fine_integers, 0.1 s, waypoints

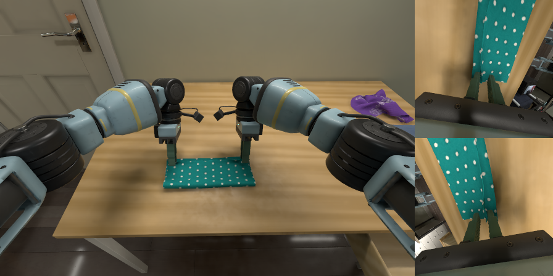R 561 -117 809, -48 0 -87, 87 1 -48, 17. L 551 108 808, -48 0 -88, -88 -1 48, 17. Base. Head 0 47. Camera 204 0 1281, 68 0 -73, 0 -100 0
56086,-11714,80891,-19269,-19505,5029,1715,55091,10772,80845,19537,-19236,-4980,1731,0,0,0,0,8206

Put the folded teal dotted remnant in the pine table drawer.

57344,-11754,80955,-20021,-20253,3944,1715,56374,10788,80825,20272,-19966,-3869,1731,-44,-3,0,-7,8182
